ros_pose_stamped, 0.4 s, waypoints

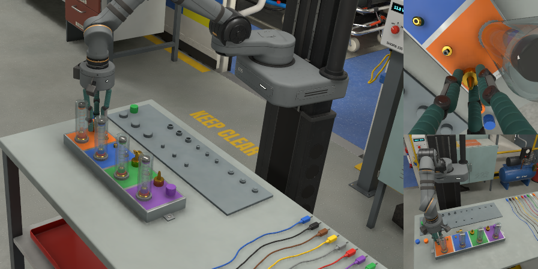R 639 -52 54, 0 0 -100, 98 19 0, 25. Base. Camera 1232 1496 990, -46 -74 -50, -87 48 9
pose: {position: {x: 0.6387, y: -0.0524, z: 0.0543}, orientation: {x: 0.636, y: 0.772, z: 0.002, w: 0.000}}
gripper: {position: 0.0252}
base: {forward: 0.0000, left: 0.0000, turn_left: 0.000}

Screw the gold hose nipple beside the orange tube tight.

pose: {position: {x: 0.6388, y: -0.0513, z: 0.0544}, orientation: {x: 0.917, y: 0.400, z: 0.001, w: 0.001}}
gripper: {position: 0.0158}
base: {forward: 0.0000, left: 0.0001, turn_left: 0.000}
